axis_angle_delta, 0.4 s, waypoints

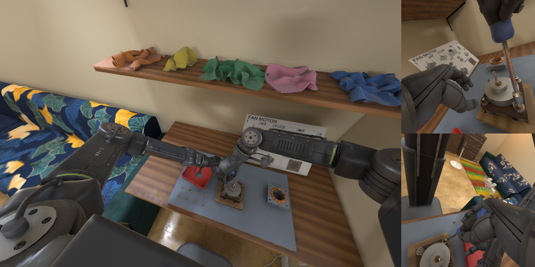R 398 3 247, -4 -12 -99, -66 75 -6, 19, tips 12 22 105, 20 52 105, 5 56 105, -8 36 46, -18 35 43. L 479 36 137, -3 -45 -89, -64 70 -33, 26, tips 12 -20 104, 20 -59 106, 5 -58 105, -8 -34 55, -18 -33 50. Base. Camera 131 27 755, 66 23 -71, 33 -94 0

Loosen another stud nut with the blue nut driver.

right position: -0.1 0.0 -0.2; rotation: 0.04 0.00 1.00 7.6; gripper: 0.4; thumb: -0.1 1.0 -0.2; index: -0.1 -0.1 -0.1; middle: 0.0 -0.6 -0.2; ring: 0.0 -0.1 0.0; little: 0.0 0.0 0.0
left position: 0.0 0.0 0.0; gripper: 2.6; thumb: 0.0 0.0 0.0; index: 0.0 0.0 -0.1; middle: 0.0 0.0 0.0; ring: 0.0 0.0 0.0; little: 0.0 0.0 -0.1
base: 0.0 0.0 0.0
